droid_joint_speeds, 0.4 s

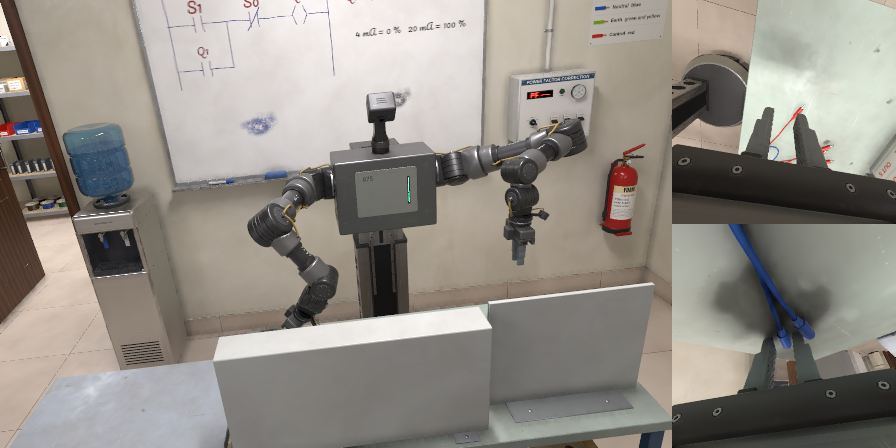R joints 96 22 -145 108 -71 7 -66, 367 -393 17, -35 -49 -80, 82 -58 0, 21. L joints 126 55 -123 131 -75 13 72, 400 360 211, 0 0 -100, 100 0 0, 24. Torso joints 738. Base. Camera 1724 -261 960, -92 4 -39, 8 99 -9

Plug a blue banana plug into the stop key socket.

[0.00, -0.02, 0.01, -0.02, -0.01, 0.02, 0.00, 0.81, 0.00, 0.00, 0.00, 0.00, 0.00, 0.00, 0.00, 0.78, 0.000, 0.000, 0.000, 0.000]
